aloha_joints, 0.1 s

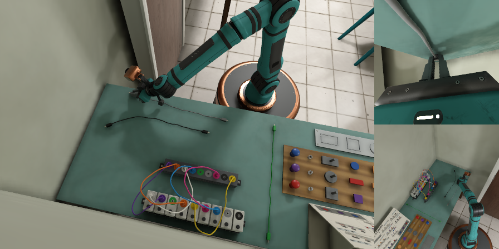R joints 30 11 112 -69 34 94, 680 -486 17, 25 -75 -61, 95 32 0, 12. Camera 1043 87 1002, -35 -23 -91, -59 81 2
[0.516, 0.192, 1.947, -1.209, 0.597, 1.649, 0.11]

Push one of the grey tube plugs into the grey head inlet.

[0.490, 0.173, 1.912, -1.037, 0.662, 1.515, 0.00]
